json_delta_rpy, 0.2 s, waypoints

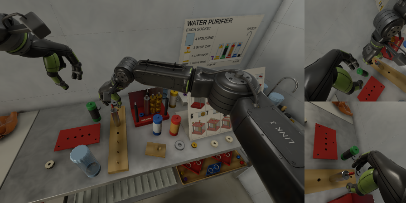R 513 190 994, 11 -4 -99, 34 94 0, 43, tips 15 18 125, 23 76 126, 6 76 125, -10 41 66, -21 39 59. L 422 256 1180, 1 0 -100, -99 17 -1, 35, tips 15 -22 124, 24 -72 126, 6 -72 125, -10 -40 66, -21 -39 60. Base. Head 2 43. Camera 106 5 1403, 72 2 -69, 3 -100 0

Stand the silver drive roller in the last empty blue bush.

{"right": {"position": {"x": -0.9, "y": 2.5, "z": -14.7}, "rotation": {"roll": 0.2, "pitch": -0.2, "yaw": 0.0}, "thumb": {"thumb_x": 0.1, "thumb_y": -0.1, "thumb_z": 0.0}, "middle": {"middle_x": -0.1, "middle_y": 0.6, "middle_z": -0.1}, "ring": {"ring_x": 0.0, "ring_y": -0.1, "ring_z": -0.8}, "little": {"little_x": 0.5, "little_y": -0.2, "little_z": -0.6}}, "left": {"position": {"x": -0.1, "y": 0.4, "z": 0.2}, "thumb": {"thumb_x": 0.1, "thumb_y": 0.2, "thumb_z": 0.0}, "index": {"index_x": 0.0, "index_y": -0.1, "index_z": 0.0}, "middle": {"middle_x": -0.1, "middle_y": 0.2, "middle_z": 0.0}, "ring": {"ring_x": -0.1, "ring_y": 0.3, "ring_z": -0.5}, "little": {"little_x": 0.2, "little_y": 0.0, "little_z": 0.1}}, "base": {"forward": 0.1, "left": 0.2, "turn_left": 0.0}}
